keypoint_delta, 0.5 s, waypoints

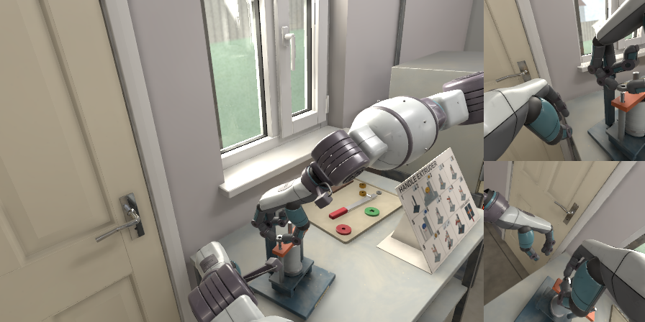R 42 485 589, -3 100 1, -88 -4 48, 3, tips 24 42 133, 27 75 136, 9 56 78. L -79 547 551, 16 88 45, 56 30 -77, 20, tips 22 -38 153, 30 -78 154, 6 -78 155. Base. Camera 663, -4 42 91, 100 9 0

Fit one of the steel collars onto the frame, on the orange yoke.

R500519499496500502504501498t501510496i501490495m500500500 L500500500t500500499i500499500m499500500 B500500500
